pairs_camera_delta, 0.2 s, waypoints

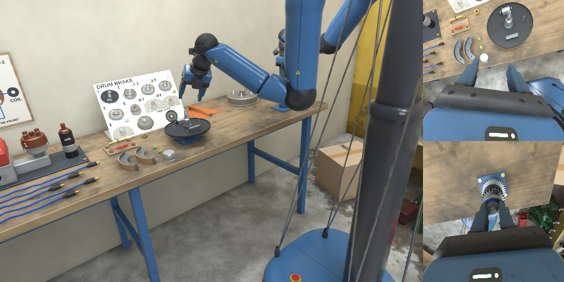R 405 -347 1575, 8 90 43, 83 -30 47, 26. L -79 -170 1058, -29 57 77, 95 9 29, 62. Base. Camera 569, -8 -90 -43

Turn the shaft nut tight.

R: position x=+0 y=+0 z=-1 rotation rx=-0.1 ry=-0.5 rz=-0.2 grip=+14 | L: position x=+1 y=+0 z=+0 | base forward=+0 left=+0 turn_left=+0.0
